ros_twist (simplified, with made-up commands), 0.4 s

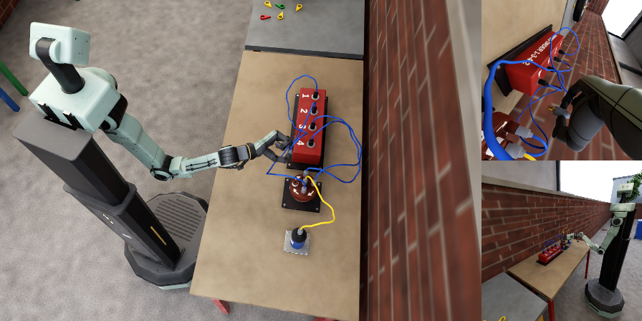R 323 -596 1069, 9 -96 -26, 99 7 7, 4, tips 23 39 128, 26 70 130, 8 54 76, -13 52 67. Base. Camera -394 -768 2345, 42 24 -88, 41 -91 -6

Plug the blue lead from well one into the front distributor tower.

twist: {linear: {x: -0.131, y: -0.104, z: -0.054}, angular: {x: 0.00, y: 0.00, z: 0.00}}
gripper: {position: 0.000}
thumb: {thumb_x: 0.000, thumb_y: 0.000, thumb_z: 0.000}
index: {index_x: 0.000, index_y: 0.000, index_z: 0.000}
middle: {middle_x: 0.000, middle_y: 0.000, middle_z: 0.000}
ring: {ring_x: 0.000, ring_y: 0.000, ring_z: 0.000}
cmd_vel: {linear: {x: 0.000, y: 0.000}, angular: {z: 0.000}}
